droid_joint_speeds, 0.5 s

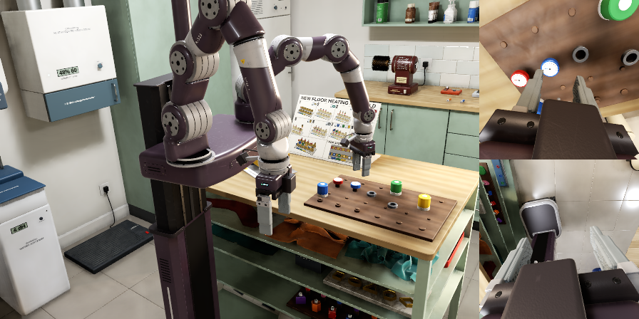R joints 13 18 12 132 0 18 -13, 330 -248 268, 0 0 -100, 0 -100 0, 94. L joints 43 47 33 79 -1 21 6, 361 467 106, 0 1 -100, 74 -68 -1, 49. Torso joints 906. Base. Camera 693 -1024 759, -46 81 -37, 88 48 -6

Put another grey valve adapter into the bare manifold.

[0.00, 0.00, 0.00, 0.01, 0.00, 0.00, 0.00, 0.00, -0.15, 0.35, -0.11, -0.33, 0.00, 0.11, 0.02, 0.48, 0.000, 0.000, 0.000, 0.000]
